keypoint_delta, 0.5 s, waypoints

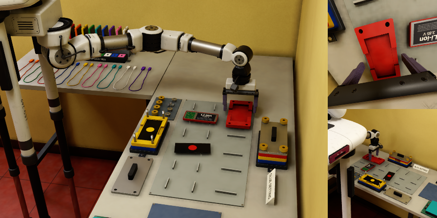R 264 889 1486, 1 100 0, -98 1 22, 104. Base. Camera 929, -2 51 86, 100 4 0

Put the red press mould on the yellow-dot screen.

R500518499501500502501500502 B500500500
